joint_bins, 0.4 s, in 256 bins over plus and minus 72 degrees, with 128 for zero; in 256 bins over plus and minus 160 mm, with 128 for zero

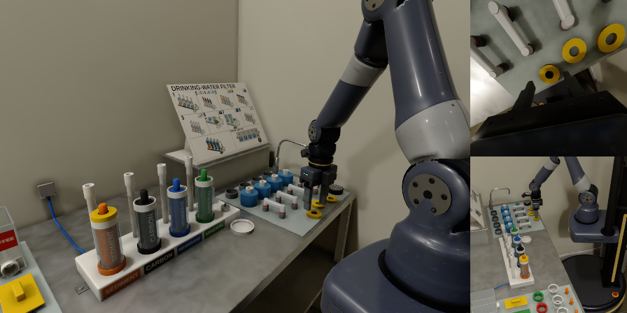R joints 13 34 111 1 35 -16, 396 -74 44, 0 1 -100, 4 -100 -1, 60. Torso joints 453. Base. Camera -82 498 418, 82 -49 -31, -51 -86 1

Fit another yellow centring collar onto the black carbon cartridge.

129 129 128 128 127 127 139 128 128 128 128
